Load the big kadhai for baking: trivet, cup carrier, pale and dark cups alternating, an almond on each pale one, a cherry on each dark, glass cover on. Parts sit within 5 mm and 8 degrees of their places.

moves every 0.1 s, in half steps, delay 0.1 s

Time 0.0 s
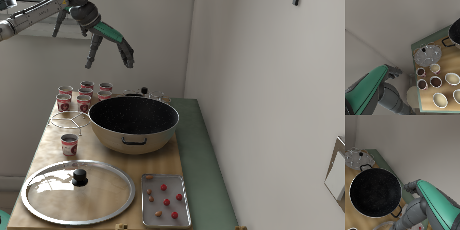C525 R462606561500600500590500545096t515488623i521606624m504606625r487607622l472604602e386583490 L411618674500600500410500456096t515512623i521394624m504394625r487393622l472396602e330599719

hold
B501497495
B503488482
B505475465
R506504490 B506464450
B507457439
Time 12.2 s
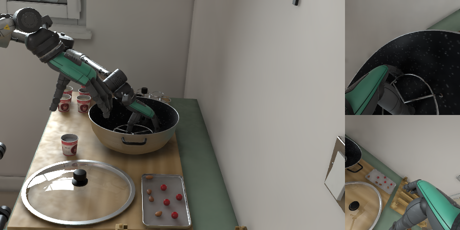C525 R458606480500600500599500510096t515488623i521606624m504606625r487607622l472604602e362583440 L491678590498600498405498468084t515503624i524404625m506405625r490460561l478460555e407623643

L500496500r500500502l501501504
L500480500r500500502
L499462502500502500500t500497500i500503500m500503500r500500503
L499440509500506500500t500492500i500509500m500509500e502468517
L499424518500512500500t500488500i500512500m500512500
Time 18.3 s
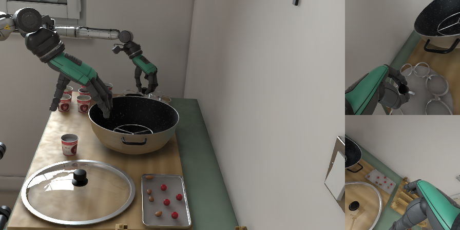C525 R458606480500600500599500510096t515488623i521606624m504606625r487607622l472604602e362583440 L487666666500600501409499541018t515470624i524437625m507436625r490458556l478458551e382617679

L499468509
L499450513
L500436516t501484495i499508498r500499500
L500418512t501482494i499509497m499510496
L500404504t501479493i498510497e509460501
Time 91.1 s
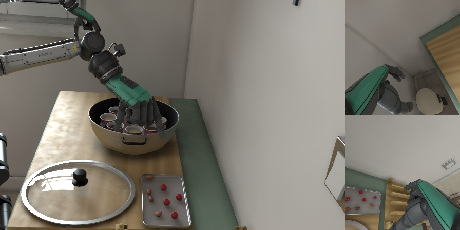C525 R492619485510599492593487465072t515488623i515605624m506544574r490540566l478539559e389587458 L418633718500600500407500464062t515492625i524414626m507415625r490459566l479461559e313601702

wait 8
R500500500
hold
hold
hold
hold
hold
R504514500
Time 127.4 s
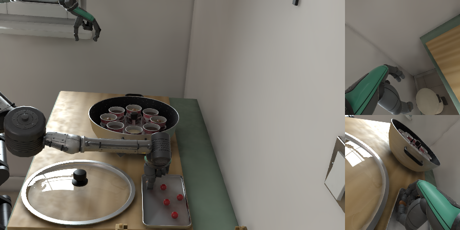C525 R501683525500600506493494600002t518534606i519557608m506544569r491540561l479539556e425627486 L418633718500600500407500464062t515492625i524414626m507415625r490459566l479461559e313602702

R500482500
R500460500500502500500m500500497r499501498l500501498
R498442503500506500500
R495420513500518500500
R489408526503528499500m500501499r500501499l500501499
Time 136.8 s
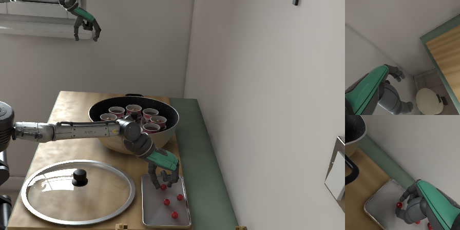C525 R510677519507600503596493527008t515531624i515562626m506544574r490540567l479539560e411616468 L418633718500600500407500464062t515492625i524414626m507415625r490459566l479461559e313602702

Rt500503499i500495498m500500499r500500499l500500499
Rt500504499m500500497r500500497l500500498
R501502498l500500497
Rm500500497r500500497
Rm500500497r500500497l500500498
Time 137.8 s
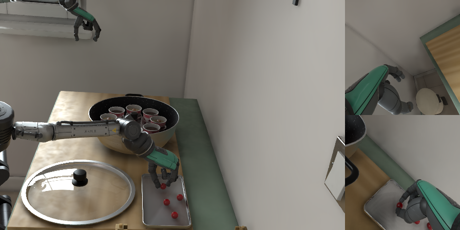C525 R510675519507600503596493527006t515531625i516560625m506544569r491540561l479539556e411616468 L418633718500600500407500464062t515492625i524414626m507415625r490459566l479461559e313602702

R484430532
R473420551
R463426569t501505498m500500499r499501499l500501499
R459436580
R454450589499500502500
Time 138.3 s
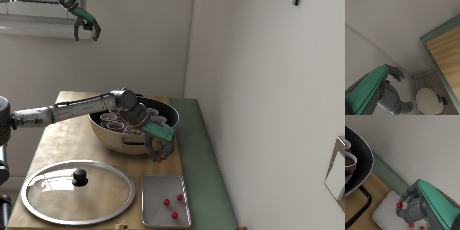C525 R505658529507600503596492527006t515531625i516560625m506544569r490541561l478540556e411612467 L418633718500600500407500464062t515492625i524414626m507415625r490459566l479461559e313602702

R452458592
R450466596e533516531
R450472596
R449478597
R448484599
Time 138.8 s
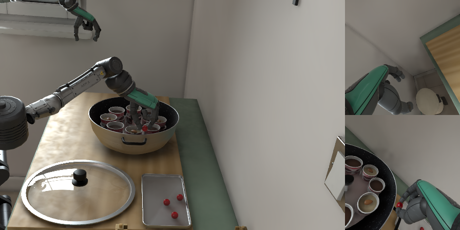C525 R491647554507600502596493527006t515531624i516560625m507544569r490541561l478540555e419617475 L418633718500600500407500464062t515492625i524414626m507415625r490459566l479461559e313601702

R448490599
R448496599
R448500599e541522577
R448504599e539518580
R451512594e531520582
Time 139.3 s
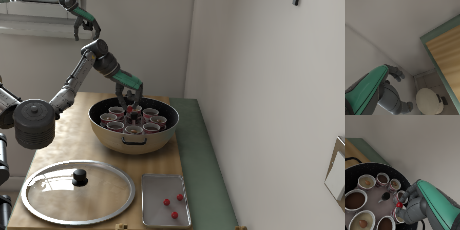C525 R477644580507600502596493527006t515531624i516560625m507544569r490541561l478540555e430624492 L418633718500600500407500464062t515492625i524414626m507415625r490459566l479461559e313601702

R453520586e522522577
R462520570500500500500e514516564
R472522549
R486514524
hold
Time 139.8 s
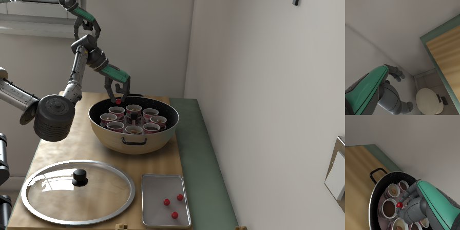C525 R466649600507600502596493527006t515531624i516560625m507544569r490541561l478540555e436629510 L418633718500600500407500464062t515492625i524414626m507415625r490459566l479461559e313601702

R500500500
hold
R500502500
R500512500
R500524500
R500530500
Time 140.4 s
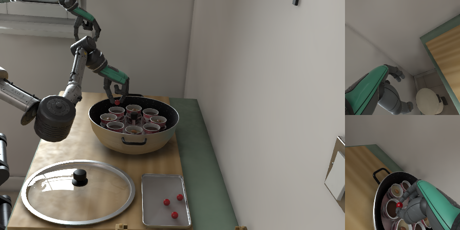C525 R466651602507600502596493527006t515531624i516560625m507544569r490541561l478540555e435630511 L418633718500600500407500464062t515492625i524414626m507415625r490459566l479461559e313601702

R500528500t500503499i500497499
R500524500t500501500i500499500
R500516500t500499500i500501500
Rt500499500i500501500
R500498500t500498500i500502500
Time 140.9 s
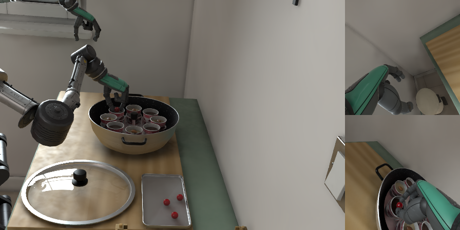C525 R466657602507600502596493527007t515530624i515561626m507544569r490541561l478540555e434633510 L418633718500600500407500464062t515492625i524414626m507415625r490459566l479461559e313601702

hold
Ri499502500
Ri499503500m500500502r500500502l500500502
Rm500499504l501499503
R500496500r500500503
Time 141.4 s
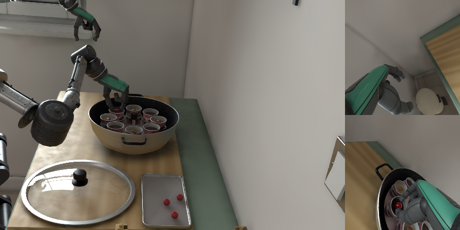C525 R466657602507600502596493527010t515529624i515563626m507544569r490541561l478540555e434632510 L418633718500600500407500464062t515492625i524414626m507415625r490459566l479461559e313601702

R501480498m500500502l501499503
R504464493t500498500i500503500m500500502r500500502l500500502
R516454472t500496500i500504500r500500502l500500501
R529452450i500504500
R542464427500502500500r500499501e490472437
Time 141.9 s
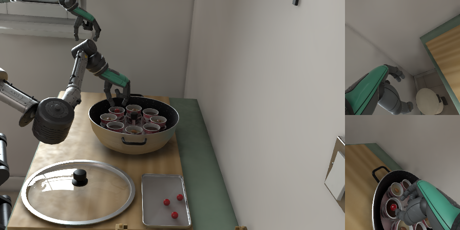C525 R467651599507600502596493527013t515527624i515567626m507543574r490541565l479539559e435630509 L418633718500600500407500464062t515492625i524414626m507415625r490459566l479461559e313601702

R549478415
R555490409500502500500
R555498409500502500500
R555504409500504500500
R552506410
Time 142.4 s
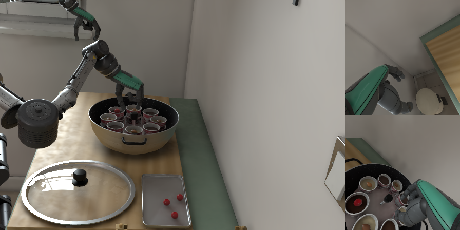C525 R480646578507600502596493526016t515525624i515569626m507543574r490540566l479539559e429624491 L418633718500600500407500464062t515492625i524414626m507415625r490459566l479461559e313601702

R552510410501502498500
R554512411501502498500
R554516411500504500500e469474457
R554518411
R551520412500504500500
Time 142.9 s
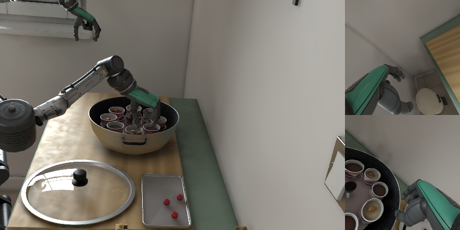C525 R495649554507600502597493523016t515525624i515569626m507543574r490540566l479539559e420619477 L418633718500600500407500464062t515492625i524414626m507415625r490459566l479461559e313601702

R551522412
R553522413
R553526413500502500500
R550530413501504498500
R549534415
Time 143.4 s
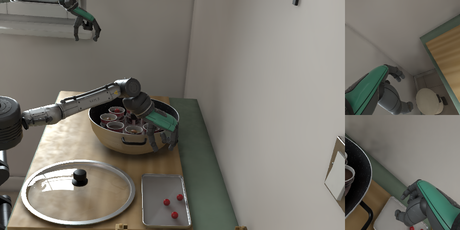C525 R509655530506600502598493521016t515525624i515569626m507543574r490540566l479539559e415615471 L418633718500600500407500464062t515492625i524414626m507415625r490459566l479461559e313602702

R548536421498502499500
R544538428498502499500
R533536443
R523528460
R512516479
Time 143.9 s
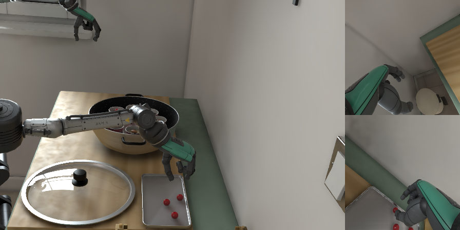C525 R521665510507600502598493519016t515525624i515569626m507543574r490540566l479539559e415617472 L418633718500600500407500464062t515492625i524414626m507415625r490459566l479461559e313602702

hold
R500500500500502500500
R499498502
hold
R500500500
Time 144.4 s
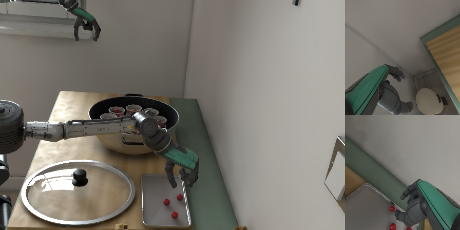C525 R523667508507600502598493518016t515525624i515569626m507543574r490540566l479539559e416618473 L418633718500600500407500464062t515492625i524414626m507415625r490459566l479461559e313602702

R497512501
R497526501
R497534501
R499536502t500502501i500496500
R499530502t500505500i500494500
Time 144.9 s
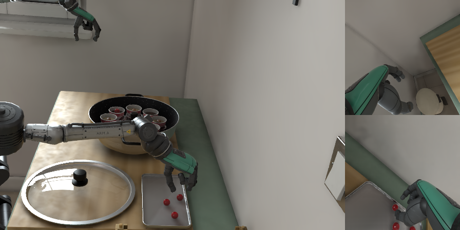C525 R522672508507600502598493518016t515525624i515569626m507543574r490540566l479539559e416620473 L418633718500600500407500464062t515492625i524414626m507415625r490459566l479461559e313602702

R498522499t500505500i500494500
R498512499t500505500i500494500
Rt500504500i501494500
R499504502t500504500i501493500
Rt500505500i501492500
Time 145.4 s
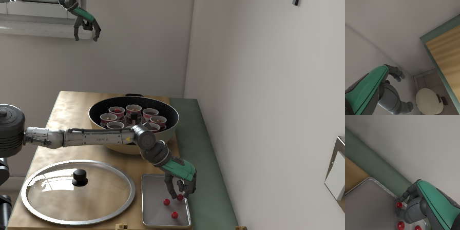C525 R522677508507600502598492518007t515531625i515562626m507543574r490540566l479539559e416621473 L418633718500600500407500464062t515492625i524414626m507415625r490459566l479461559e313602702

R500504500499498502500t500503499i501494498
Rt500505498i501494497m500500498r500501498l500500498
Rm500500497r500500497
R500504500500500500500t501505499i501496499m500500497r500500497l501500497
Rt501504499m500500497r500500497
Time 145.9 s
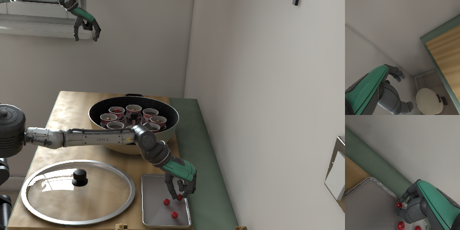C525 R522677508507600502598493519005t515532624i516559626m507543572r490540564l478539558e416621474 L418633718500600500407500464062t515492625i524414626m507415625r490459566l479461559e313602702

R499500502
R499494502
R499486502e500488496
R498472511t501505499m500500499r500501499l500501499
R493458524
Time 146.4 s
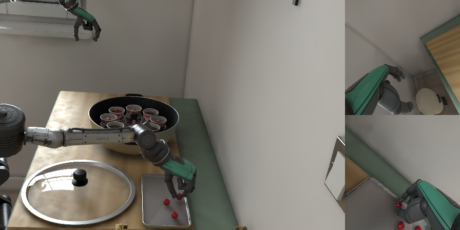C525 R522676509507600502598493519005t515531624i516559626m507543569r490540562l479539556e416620473 L418633718500600500407500464062t515492625i524414626m507415625r490459566l479461559e313602702

R486446545
R482440563
R478442578
R476446585
R476450590
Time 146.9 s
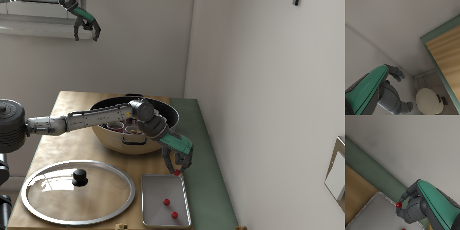C525 R518662522507600502598493519005t515532624i516560626m507544569r490541561l479540555e417618473 L418633718500600500407500464062t515492625i524414626m507415625r490459566l479461559e313602702

R475456592
R474462593
R475466596e533506540
R474470598
R472472597
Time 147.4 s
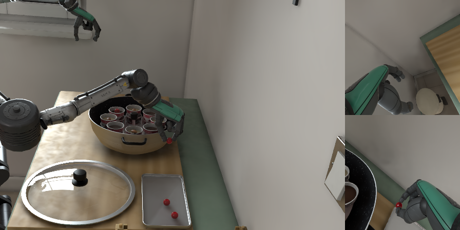C525 R511651546507600502598493519005t515532624i516560626m507544569r490541561l479540555e424620481 L418633718500600500407500464062t515492625i524414626m507415625r490459566l479461559e313602702

R471478599
R473480600
R473484600
R473488600
R472494601e528502572
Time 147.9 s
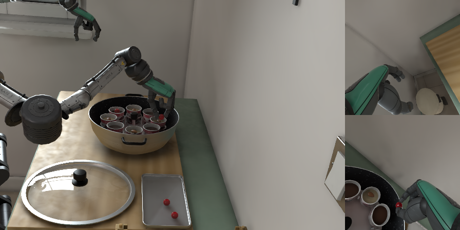C525 R504645573507600502598493519005t515532624i516560626m507544569r490541561l479540555e433623497 L418633718500600500407500464062t515492625i524414626m507415625r490459566l479461559e313602702

R473500600e524500574
R473508595e518504573
R475518587e512508567
R480524567
R487526543
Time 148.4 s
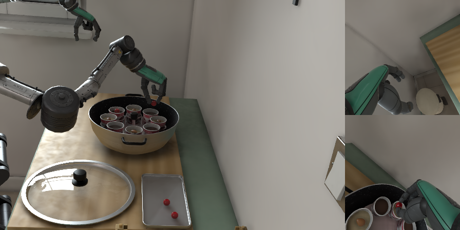C525 R497646599507600501598493519005t515532624i516560626m507544569r490541561l479540555e439624516 L418633718500600500407500464062t515492625i524414626m507415625r490459566l479461559e313602702

R493518519
R497506505
hold
hold
R501518498
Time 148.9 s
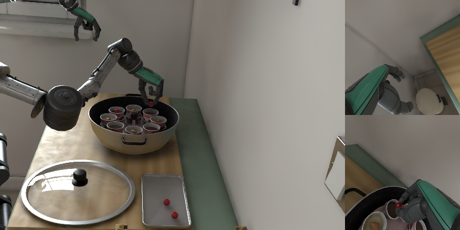C525 R495650604507600501598493519005t515532624i516560626m507544569r490541561l479540555e439626520 L418633718500600500407500464062t515492625i524414626m507415625r490459566l479461559e313602702

R504536498500502500500t501503499i500497499
R504540498t500501500i500499500
R501530498t500499500i500501500
Rt500499500i500501500
R498498499t500498500i500502500
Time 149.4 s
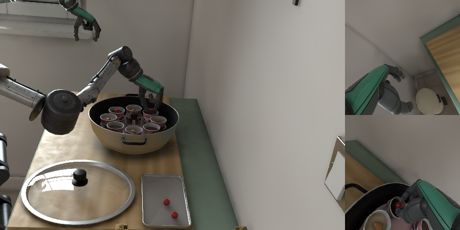C525 R495657604507600501598493518006t515531625i516560626m507544569r490541561l479540555e437629520 L418633718500600500407500464062t515492625i524414626m507415625r490459566l479461559e313602702

Rt500498500i500503500
Rt500497500i500504500
Rt500499500i499504500m500500502r500500502l500500502
Ri499502499m500499503r500499503l500499503
R500496500t500501500m500499503r500499504l500498503
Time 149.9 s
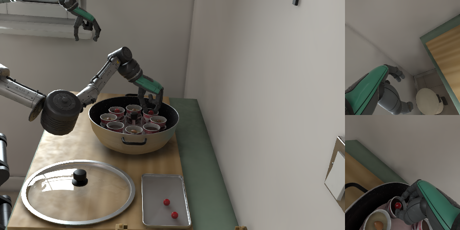C525 R495657604507600502598493518011t515528625i516565626m507543569r490541561l479540555e437629520 L418633718500600500407500464062t515492625i524414626m507415625r490459566l479461559e313602702

R500480500m500500502r500500502l500499503
R500462496t500498500i500503500m499500502r500500502
R504456472t500496500i500504500
R511462441m500501502e499480453
R515474414m500501501
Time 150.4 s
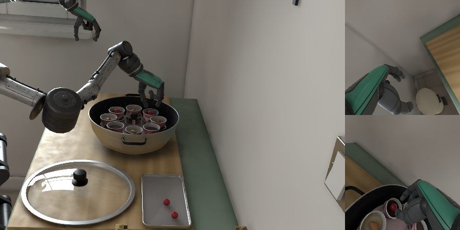C525 R496651602507600501598492518014t515526625i515567625m506543573r490540566l478539559e438627518 L418633718500600500407500464062t515492625i524414626m507415625r490459566l479461559e313602702

R518484397
R517496390
R518500388
R519506391
R519508391e462480422
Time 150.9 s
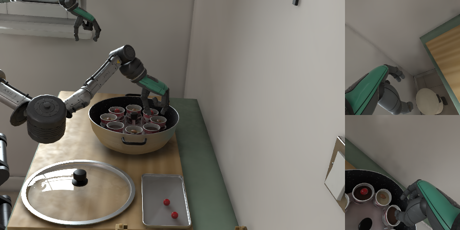C525 R500647575507600502598492518017t515525624i515569625m506544574r490540566l478539560e433624497 L418633718500600500407500464062t515492625i524414626m507415625r490459566l479461559e313602702

R519512391e460476426
R519514391
R516520392
R518520393
R518524393
